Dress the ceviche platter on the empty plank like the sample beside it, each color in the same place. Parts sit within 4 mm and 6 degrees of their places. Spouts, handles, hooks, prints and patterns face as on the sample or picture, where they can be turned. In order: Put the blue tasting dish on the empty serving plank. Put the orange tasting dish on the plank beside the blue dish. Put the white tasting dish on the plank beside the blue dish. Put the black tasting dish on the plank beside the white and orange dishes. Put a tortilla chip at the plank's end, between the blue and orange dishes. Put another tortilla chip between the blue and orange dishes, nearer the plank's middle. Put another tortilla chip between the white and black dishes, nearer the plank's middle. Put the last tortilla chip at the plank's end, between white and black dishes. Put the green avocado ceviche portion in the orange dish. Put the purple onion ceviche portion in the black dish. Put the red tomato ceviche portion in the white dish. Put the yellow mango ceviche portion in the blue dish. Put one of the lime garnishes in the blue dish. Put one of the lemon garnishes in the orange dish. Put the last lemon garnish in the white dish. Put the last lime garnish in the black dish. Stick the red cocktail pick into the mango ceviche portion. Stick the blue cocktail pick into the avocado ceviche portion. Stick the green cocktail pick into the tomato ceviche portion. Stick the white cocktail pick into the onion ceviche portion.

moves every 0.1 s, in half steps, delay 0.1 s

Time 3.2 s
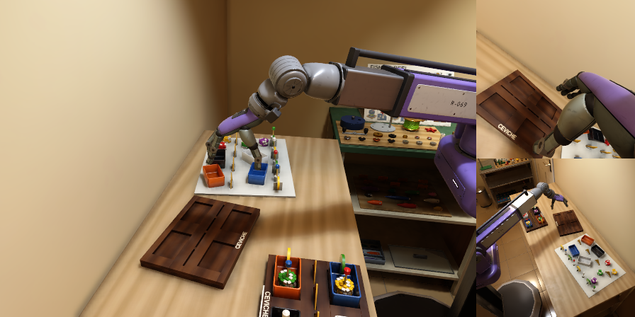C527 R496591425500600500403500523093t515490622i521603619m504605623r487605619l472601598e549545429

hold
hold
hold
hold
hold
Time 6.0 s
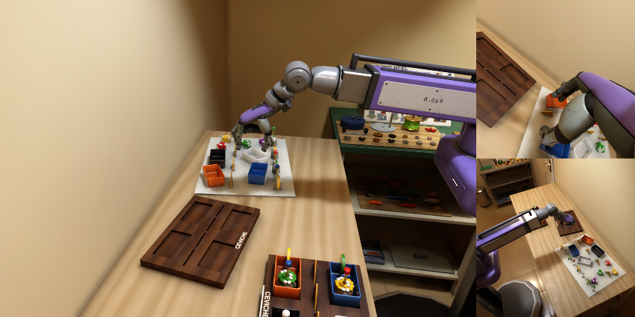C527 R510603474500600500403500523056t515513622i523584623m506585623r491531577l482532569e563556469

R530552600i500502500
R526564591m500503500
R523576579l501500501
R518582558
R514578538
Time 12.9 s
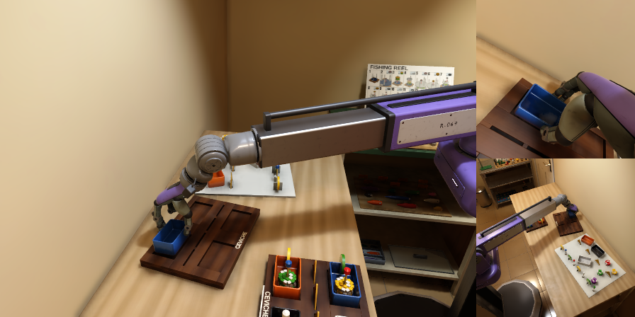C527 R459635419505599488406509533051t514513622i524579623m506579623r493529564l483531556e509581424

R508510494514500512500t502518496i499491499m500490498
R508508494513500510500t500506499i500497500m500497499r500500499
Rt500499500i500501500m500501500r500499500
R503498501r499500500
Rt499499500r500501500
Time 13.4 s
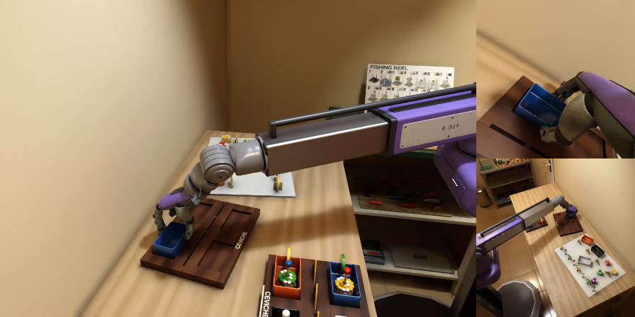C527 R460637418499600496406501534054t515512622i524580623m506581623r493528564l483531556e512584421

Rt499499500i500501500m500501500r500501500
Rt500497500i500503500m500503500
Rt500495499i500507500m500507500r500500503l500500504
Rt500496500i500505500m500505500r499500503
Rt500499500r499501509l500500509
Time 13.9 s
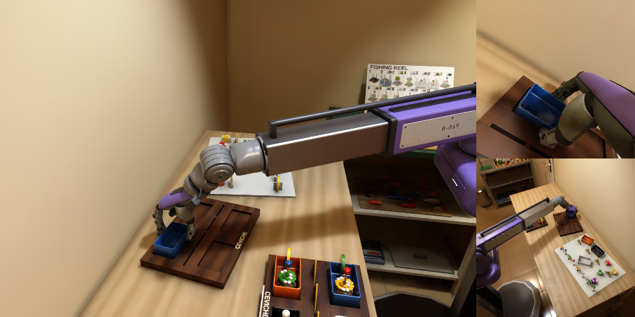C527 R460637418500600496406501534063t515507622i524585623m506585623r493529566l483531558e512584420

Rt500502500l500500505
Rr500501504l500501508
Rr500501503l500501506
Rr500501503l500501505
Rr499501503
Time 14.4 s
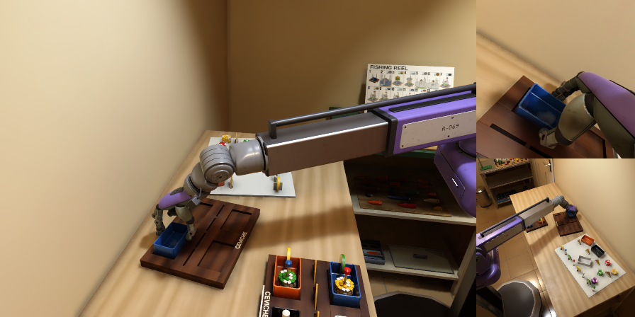C527 R460637418500600496406501534063t515508622i524586623m506586623r492531576l482531569e512584420

Rl500501502
R503492501
R503482501
R505474511t500498500i500502500m500502500
R511470530500496500500
R516472558500490500500
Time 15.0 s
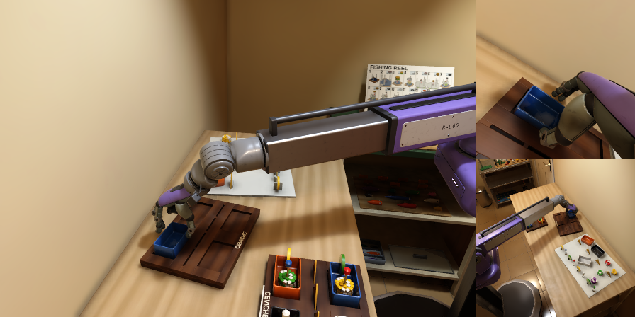C527 R460634419500600496406501534063t515509622i524587623m506587623r491531578l482532570e513581421

R523478584500482500500
R526486598501478502500
R529492605503476501500
R529496605502474499500
R529496605502472499500
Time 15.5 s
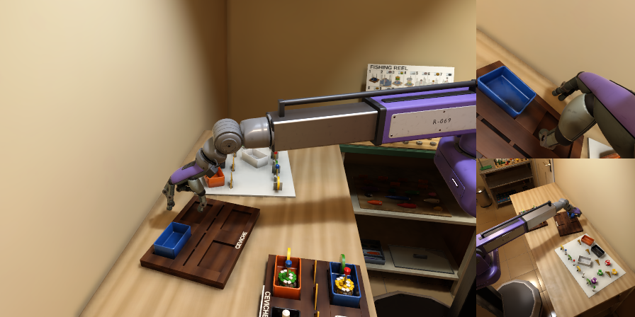C527 R466630439500600497402500519066t514507622i524588623m506588623r491531578l482532570e519578442

R529496605503472501500
R530498607503472501500
R528498607503474501500
R528498607500474500500
R529500603500474500500
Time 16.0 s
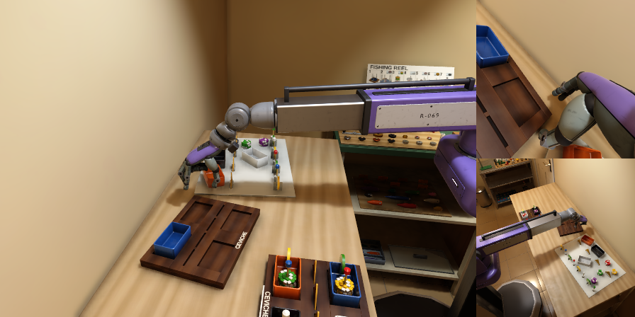C527 R473630467500600498400500494066t514507622i524588623m506588623r491531578l482532570e525578471

R529502603503474501500
R528504597503478501500
R524506583502482499500
R517510560502488499500
R511512537
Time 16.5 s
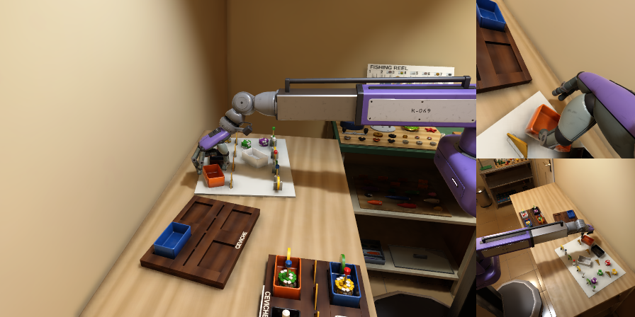C527 R480631493500600499404500472066t514507622i524588623m506588623r491531578l482532570e530579499

R507510517500498500500
R504504505500498500500
hold
hold
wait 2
R502498499
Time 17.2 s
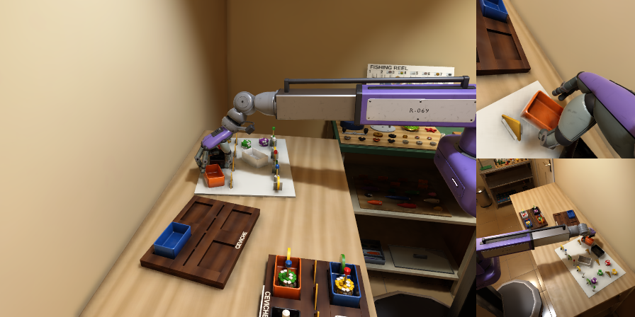C527 R480633496500600500405500470066t514507622i524588623m506588623r491531578l482532570e530581501

hold
R502498499
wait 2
R499500503500502500500
R498502505
R498506505500502500500
R500508504
R501514502501502502500
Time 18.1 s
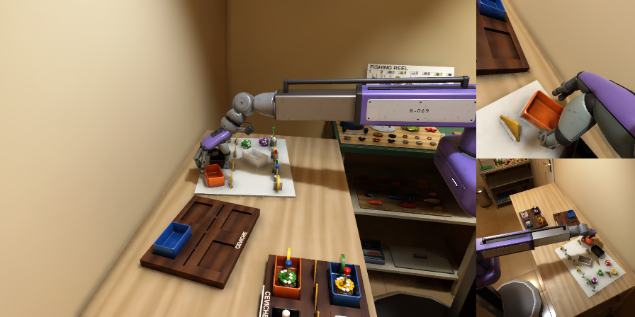C527 R480634497500600500404500471066t514507622i524588623m506588623r491531578l482532570e529581501

R501520502t501502500i500501500m500498500
R503520501t501505500i500497500m500495500
R503514501
Ri500496500m500495500
Rt500502500i500496500m500495500
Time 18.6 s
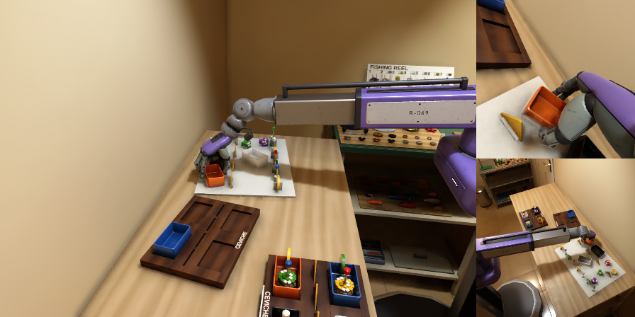C527 R480639497500600500404499472060t515511622i524586623m506584623r491531578l482532570e529586501

Ri500495500m500495500
Rt500502500m500495500
Rt500498500i500496500m500500499
Ri500496500m500501500
Ri500496500
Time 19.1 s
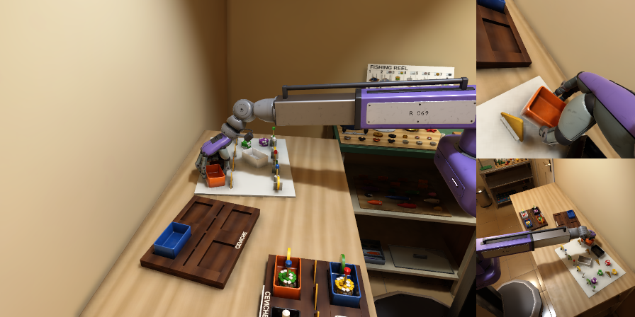C527 R480639497500600500404499472054t515511622i524581623m506580623r491531578l482532570e529586501

R502492499t500507500i499498500m500496500
R501482497t500516498i499495500m500492499r500499496l501500497
R503468481500502500500t501525495i499490499m500488497l502499496
R506458454500508500500t501524495i499488499m500488497r500499496
R509460424498514501500t502523495i499486499m500487497r500499496l502500496
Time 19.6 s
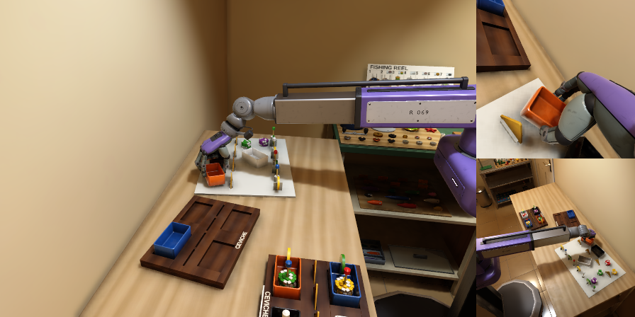C527 R479636496500600500404500473051t515513622i524579623m506579623r491531576l482532568e530583500

R511468402498518501500r500499496l501500496
R509480388499520503500r500499496
R511486382497522503500r500499496l501499496
R511492382497524503500r500499496l501500496
R511494382497524503500
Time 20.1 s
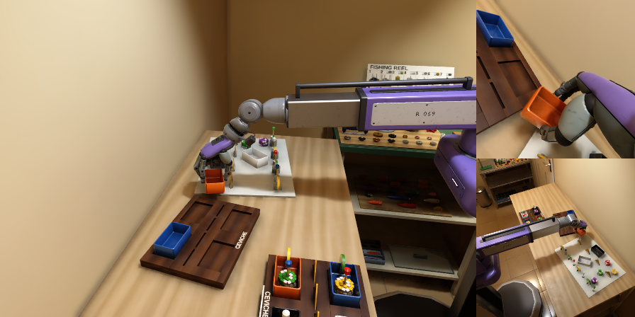C527 R481630471498600499401498489051t515513622i524579623m506579623r491529571l483531562e534578475

R511496382497524503500r500499496l500500497
R511496382497524503500r500500496
R511498382497524503500
R512498384497524503500r500500497
R512500384497524503500
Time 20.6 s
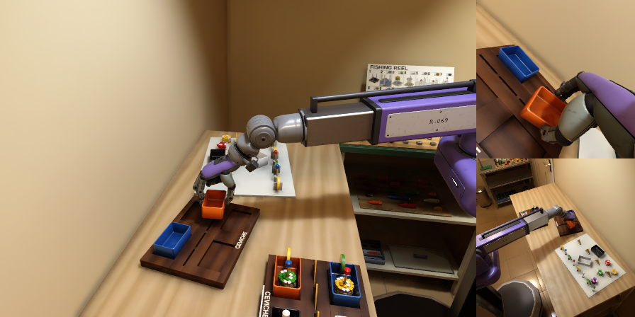C527 R483629440495600498401495510051t515513622i524579623m506579623r492529566l483531557e539578444

R511500382497524503500
R510504389499520503500
R511506402499518503500
R509510429499512503500
R506512458498506501500
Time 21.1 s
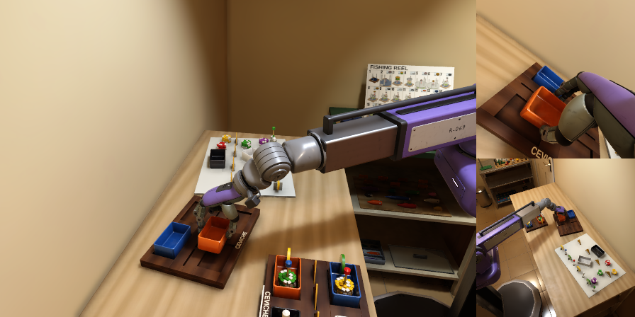C527 R486631411492600499405493530051t515513622i524579623m506579623r492528565l483531557e541580415

R503512481
hold
hold
hold
hold
hold
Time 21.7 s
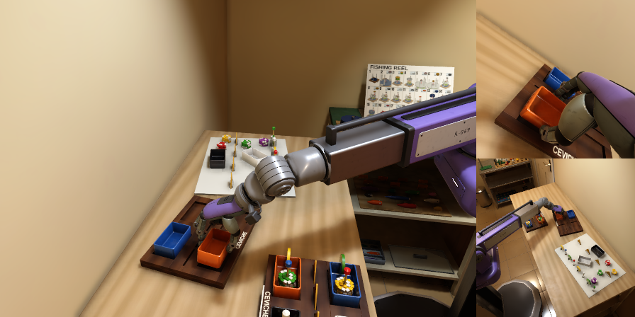C527 R486633405492600498406493532051t515513622i524579623m506579623r492528565l483531557e541582409

R501496502500502500500
R502496504
hold
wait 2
R503502501501500502500
R505508502503500503500
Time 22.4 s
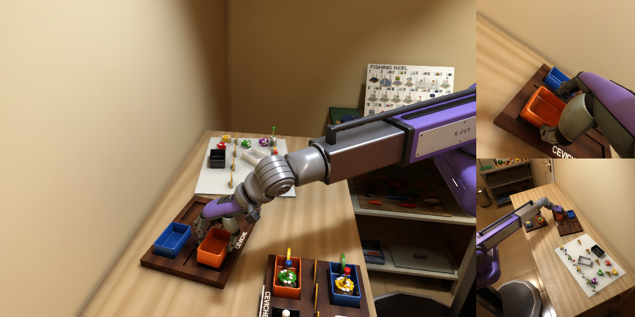C527 R486633405492600498406493533051t515513622i524579623m506579623r492528565l483531557e541582409

R509510505
R509508505
R502510504502500490500
R494514501503500481500t502518497i499491499m499490498
R493510499502500484500t500506500i500497500m500497500r500500499
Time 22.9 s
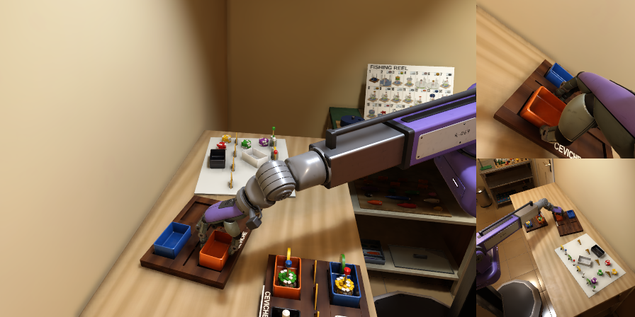C527 R487637406495600501406495533051t515513622i524579623m506579623r492528565l483531557e542585409

Rt500499500i500501500m500501500r500500501
Rr499500500
Ri500501500m500501500r500500499
Rt500499500m500501500r500500499
R501498502t500497500i500503500m500503500
Rt500495500i500506500m500507500r500500503l500500503
Rt500497500m500505500r500501505l500500505
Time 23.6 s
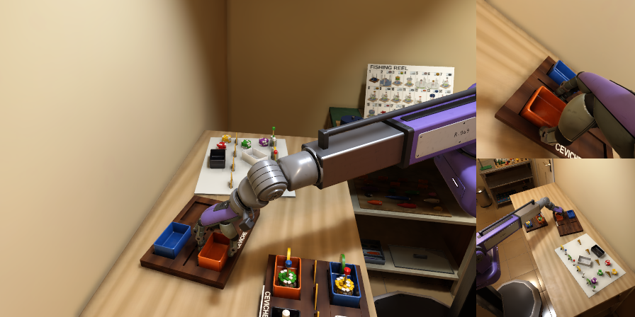C527 R486638405500600501406499533056t515510622i524581623m506582623r492528566l483531557e537584408

Rr500501505l500501510
Rt500501500i499500500r500501503l500501506
Ri500499500r500501503
Rr500501503l500501502
Rr500501503l500501503
Ri500501500r500501503
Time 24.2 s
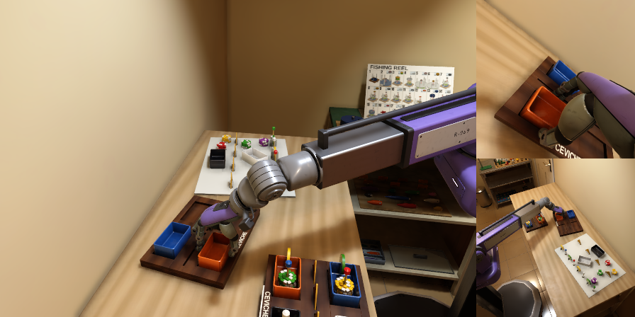C527 R486638405500600501406499533063t515508622i524586623m506587623r492530574l482532565e537584408

Rr499501503l500501502
R503492501l500501502
R503482501l500500504
R504468509t500499500i500501500m500501500l500500502
R506454525500496500500
R514454553500490500500l500500501
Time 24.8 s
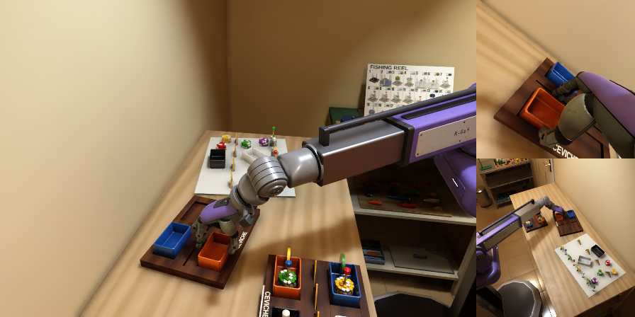C527 R486634406500600501406499533064t515508622i524587623m506587623r491531578l482532570e538582409

R522466582500484500500m500501500
R526480602500482500500
R527490610500480500500
R527496610500476500500
R528498612500476500500
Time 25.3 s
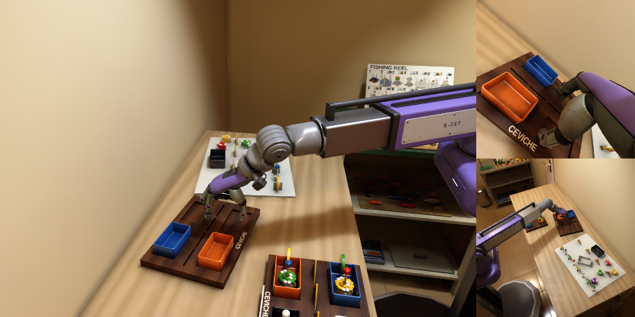C527 R492627429500600501402500518065t515507622i524588623m506588623r491531578l482532570e546575436

R529498609500476500500
R529498609500474500500
R527498610500474500500
R528498612500474500500
R527498610500474500500
